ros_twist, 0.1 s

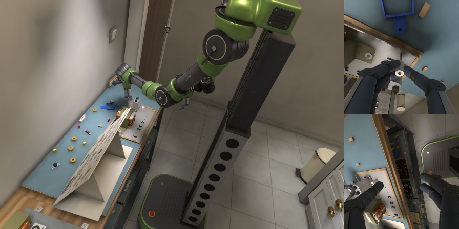R 219 -181 142, 34 0 -94, -93 16 -34, 72, tips 0 -45 146, 12 44 147, -12 44 147. L 502 -140 98, -21 -8 -97, 35 -94 0, 4, tips 0 10 145, 12 -11 146, -12 -10 146. Base. Camera 135 1051 1021, 6 -78 -62, -95 -23 21

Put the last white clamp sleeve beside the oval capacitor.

right_twist: {linear: {x: 0.000, y: 0.000, z: 0.000}, angular: {x: 0.00, y: 0.00, z: 0.00}}
right_gripper: {position: 0.072}
right_thumb: {thumb_x: 0.000, thumb_y: 0.000, thumb_z: 0.000}
right_index: {index_x: 0.000, index_y: 0.000, index_z: 0.000}
right_middle: {middle_x: 0.000, middle_y: 0.000, middle_z: 0.000}
left_twist: {linear: {x: -0.009, y: 0.005, z: -0.010}, angular: {x: 0.00, y: 0.00, z: 0.00}}
left_gripper: {position: 0.000}
left_thumb: {thumb_x: 0.000, thumb_y: 0.000, thumb_z: 0.000}
left_index: {index_x: 0.000, index_y: 0.000, index_z: 0.000}
left_middle: {middle_x: 0.000, middle_y: 0.000, middle_z: 0.000}
cmd_vel: {linear: {x: 0.000, y: 0.000}, angular: {z: 0.00}}
